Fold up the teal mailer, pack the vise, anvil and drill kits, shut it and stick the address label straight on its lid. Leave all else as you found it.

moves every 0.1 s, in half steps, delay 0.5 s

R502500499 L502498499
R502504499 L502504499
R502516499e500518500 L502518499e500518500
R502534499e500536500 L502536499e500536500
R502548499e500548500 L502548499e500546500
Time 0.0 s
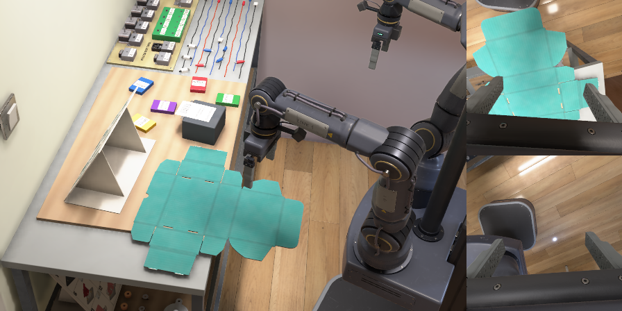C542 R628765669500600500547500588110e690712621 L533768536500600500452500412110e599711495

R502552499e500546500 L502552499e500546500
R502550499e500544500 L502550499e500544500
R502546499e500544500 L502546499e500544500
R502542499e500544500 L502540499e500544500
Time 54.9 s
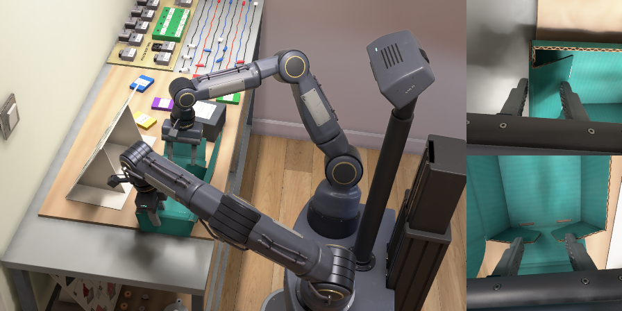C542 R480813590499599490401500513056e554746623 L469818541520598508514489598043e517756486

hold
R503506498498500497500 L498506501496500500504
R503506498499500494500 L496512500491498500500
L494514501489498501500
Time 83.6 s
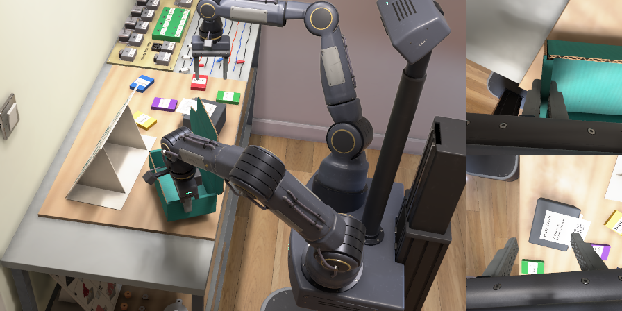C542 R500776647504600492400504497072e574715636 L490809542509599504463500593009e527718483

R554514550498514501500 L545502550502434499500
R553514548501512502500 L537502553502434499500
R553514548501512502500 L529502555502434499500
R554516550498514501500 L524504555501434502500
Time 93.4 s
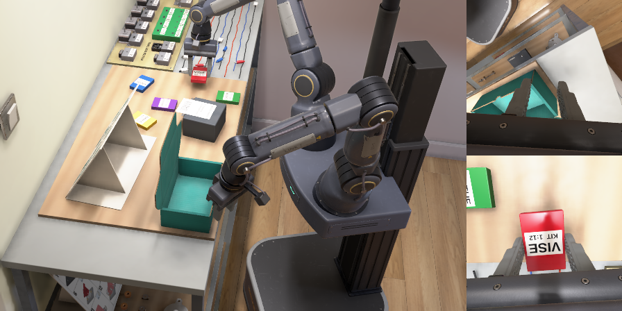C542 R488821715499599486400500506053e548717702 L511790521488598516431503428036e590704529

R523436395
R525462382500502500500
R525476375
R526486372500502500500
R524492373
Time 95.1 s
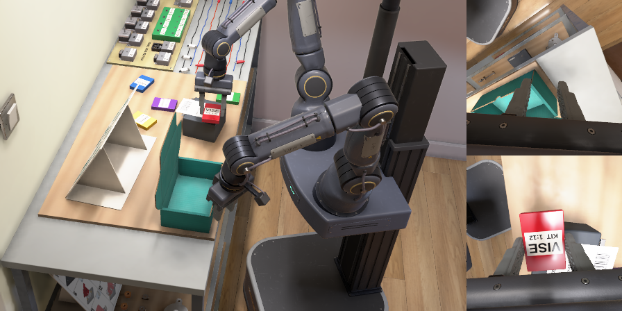C542 R501803634499599487401500510053e554706686 L511790521488598516431503428036e590704529

R487502372498504501500
R487500372
R488500373
R487506376
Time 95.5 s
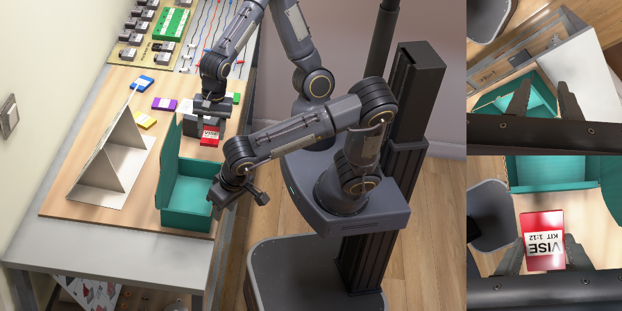C542 R501804607499599487401500512053e539710674 L511790520488598516431503428036e590704529

R484530392
R480558412
R478590453
R478606490
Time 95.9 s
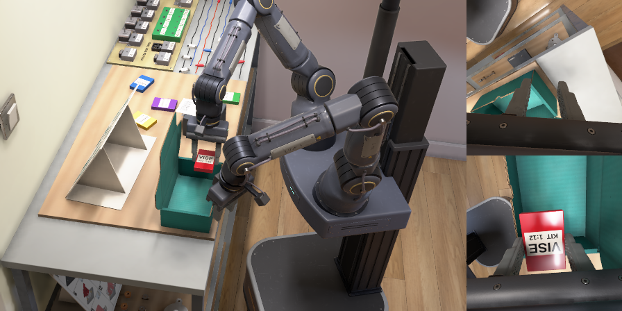C542 R498805584498599487401500514053e527716655 L511790520488598516431503428036e590704529

R486584508
R495546507498500501510
R499516503
R500506504
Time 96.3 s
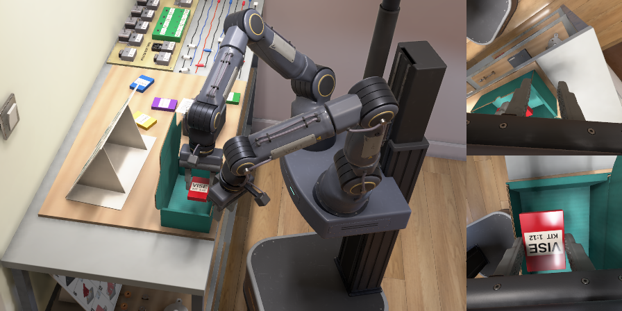C542 R494811557498599487401500514053e520726635 L511790520488598516431503428036e590704529

hold
hold
hold
hold
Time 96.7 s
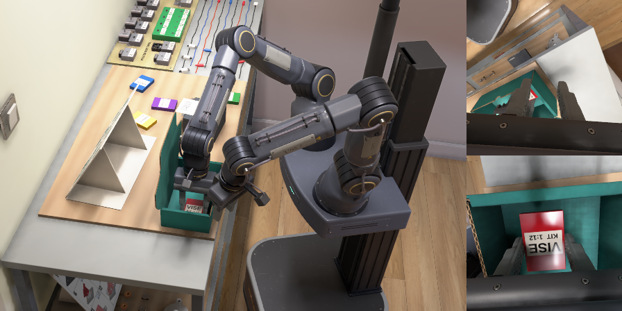C542 R492827556498599487401500514053e516734630 L511790520488598516431503428036e590704529

hold
hold
hold
R500498504
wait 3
R503446505
R505394513
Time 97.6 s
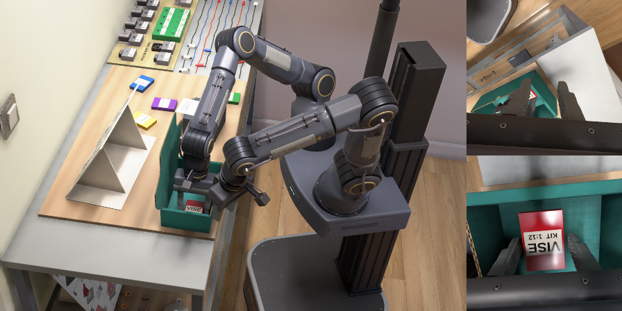C542 R491829556498599486401500514063e516735630 L511790520488598516431503428036e590704529

R510378538
R515400570e526446577
R517440603
R522472623
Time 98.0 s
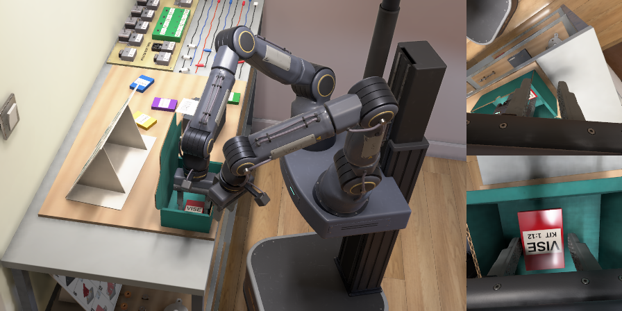C542 R491829556498599486401500514063e516734630 L511790520488598516431503428036e590704529

R523492634
R524496636502500499509
R523496634
R522496635
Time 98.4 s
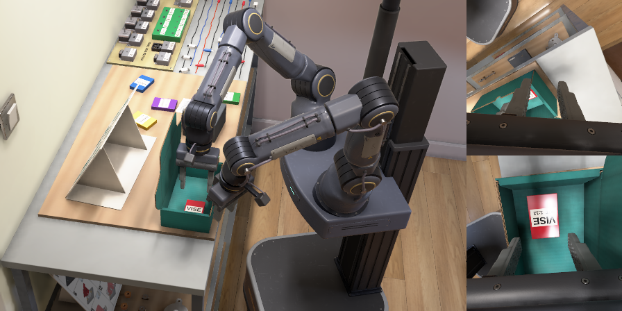C542 R493808563497599486401499514063e521724641 L512790520488598516431503428036e590704529

R509496633
R491498629
R467498627499504498500
R448496622499508498500
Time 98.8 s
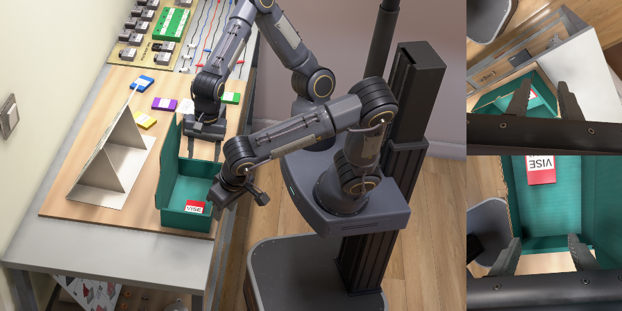C542 R497804589497599486401499514063e529714662 L511790520488598516431503428036e590705529

R433496617502510499500
R428496612503512501500
R426496613501512502500
R429496610500512500500
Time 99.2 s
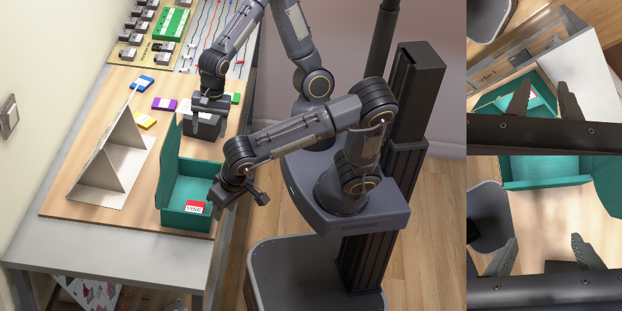C542 R499804616498599486401499514072e543709679 L512790520488598516431503428036e590705529

R429500610500512500500
R429506610501512502500
R427514611501512502500
R427520606503512501500
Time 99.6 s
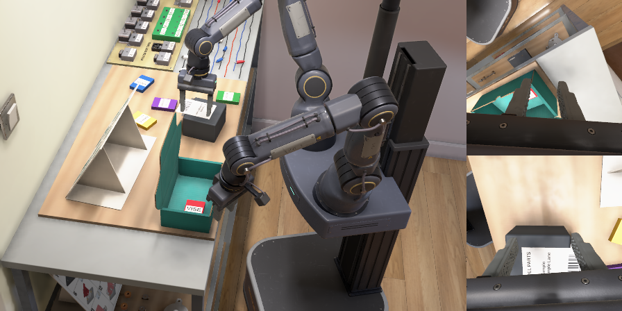C542 R486803641497599486402500521072e547710686 L511790520488598516431503428036e590705529

R425528603502514499500
R425532603500514500500e443560530
R425534603501512502500
R425534603501512502500
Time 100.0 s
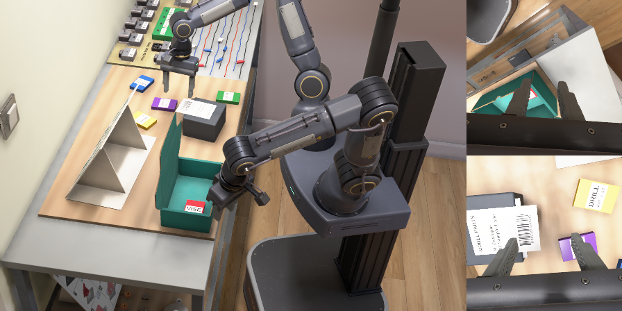C542 R471803664496599486404500529072e543714691 L511790521488598516431503428036e590705529

R426534600501508502500
R430532595501506502500
R456520560
R483506523
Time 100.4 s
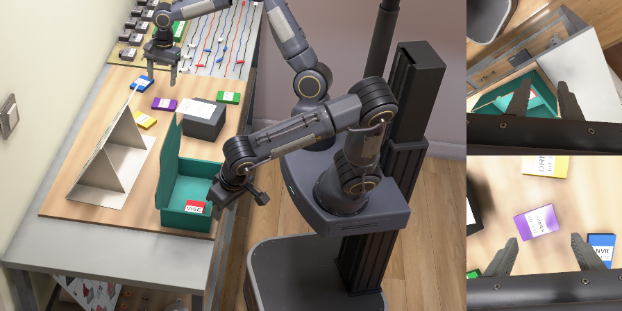C542 R455809686496599487407501538072e531724696 L511790521488598516431503428036e590705529

hold
hold
hold
hold
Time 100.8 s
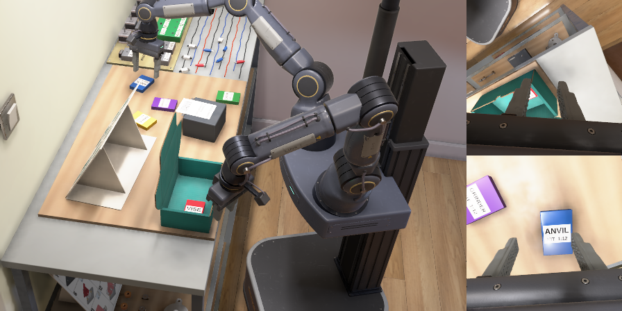C542 R440816707495599487410501543072e519741700 L511790521488598516431503428036e590704529

R501496497
R501496495
hold
R502498499
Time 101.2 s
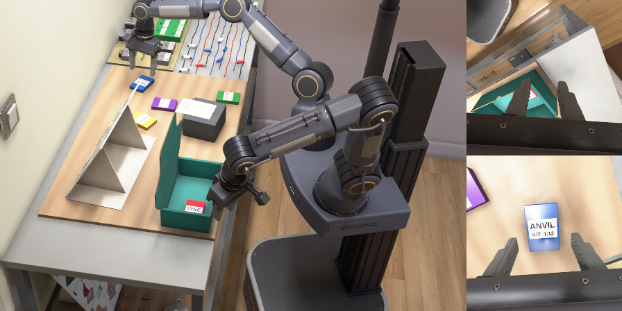C542 R438817710494599488410500544072e517745701 L511790521488598516431503428036e590704529

hold
hold
R502534496500500500497
R502566492
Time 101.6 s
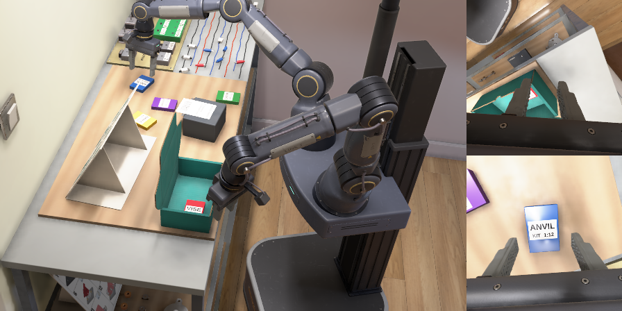C542 R437817709494599488410500544072e517744700 L511790521488598516431503428036e590704529

R502568492
R499538494
R501516497500500500497
hold
R503498498500500500497
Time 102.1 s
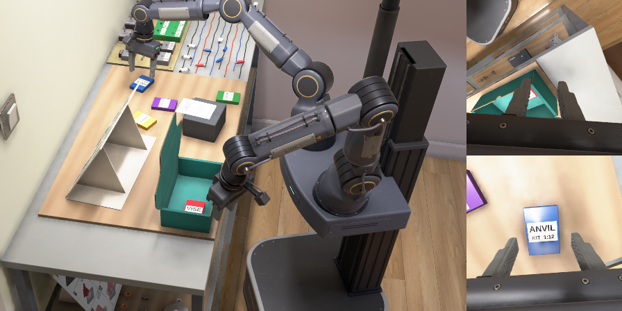C542 R437822709494599488410500544072e516745700 L511790521488598516431503428036e590704529

hold
R502498499499500503497
hold
R502498499500500500497
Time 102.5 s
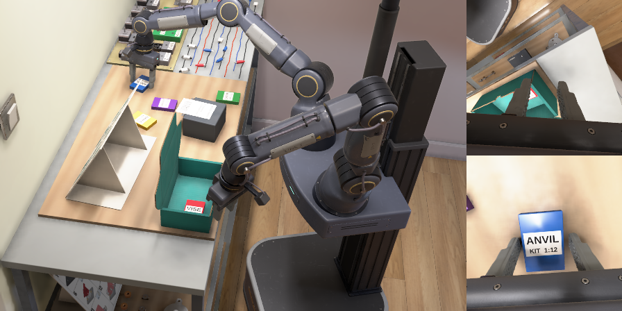C542 R437829708494599488410500544066e514749701 L511790521488598516431503428036e590704529

hold
R502498499500500500497
R503492501
R504466502500500500497
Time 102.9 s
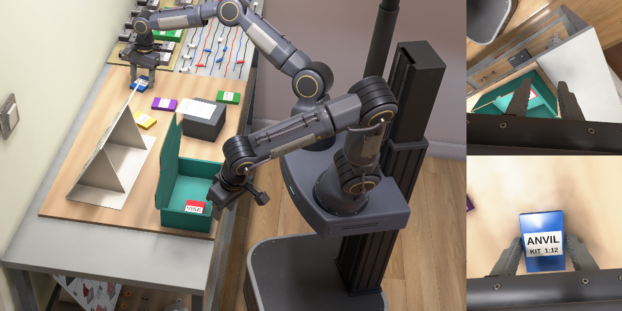C542 R437829708494599487410500544060e515748701 L511790521488598516431503428036e590704529

R505442504
R504452502
R503478501
hold
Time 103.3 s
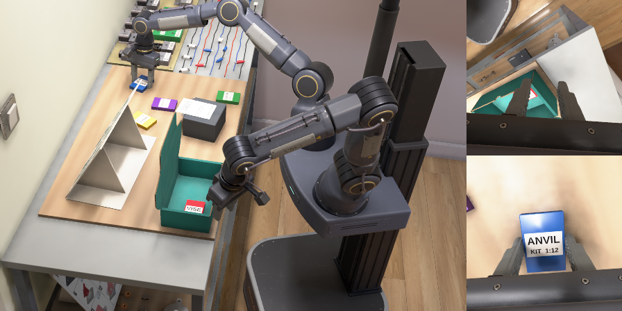C542 R437829708494599487410500544054e515748701 L511790521488598516431503428036e590704529

R502498499
R504490495
R517450481
R533408461500498500500
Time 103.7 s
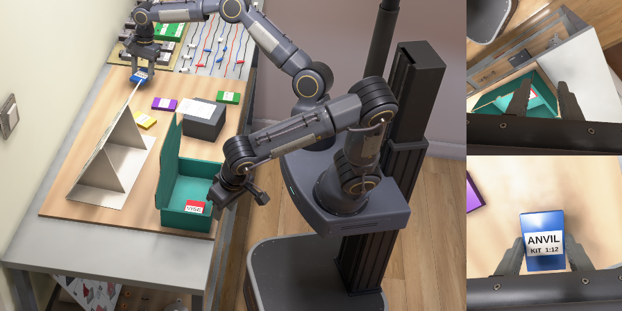C542 R438821708494599487410500544053e516745701 L511790521488598516431503428036e590704529

R556408436500494500500
R572434415500492500500
R582462402500490500500
R583478400500490500500
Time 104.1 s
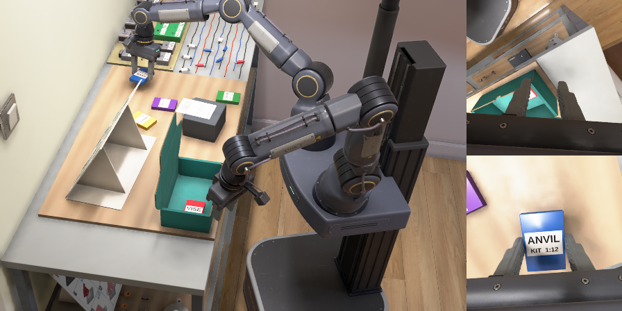C542 R438820708494599487410500544053e516745701 L511790521488598516431503428036e590704529

R584486397500490500500
R585488391500488500500
R581494392499488498500
R577500392499490498500
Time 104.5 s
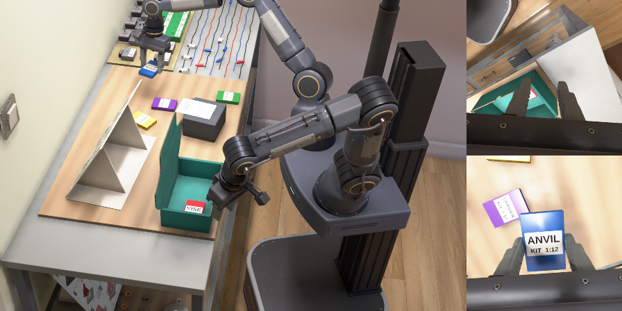C542 R447805696494599487409500541053e527729697 L511790521488598516431503428036e590704529

R576502390499490498500
R576500390500490500500
R576500390500490500500
R576502387498488501500
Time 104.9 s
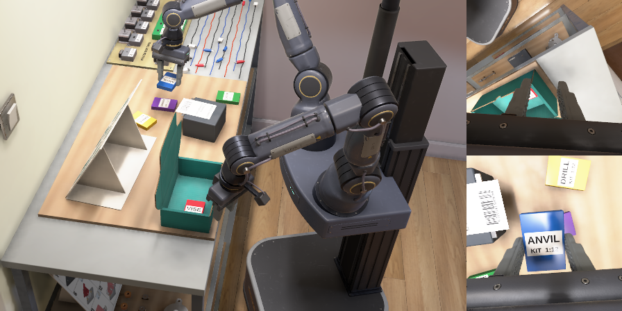C542 R466802672495599488406499533053e540716693 L511790521488598516431503428036e590705529

R575502388497488499500e498494485
R573502389499490498500
R562502386499490498500
R547502377500490500500
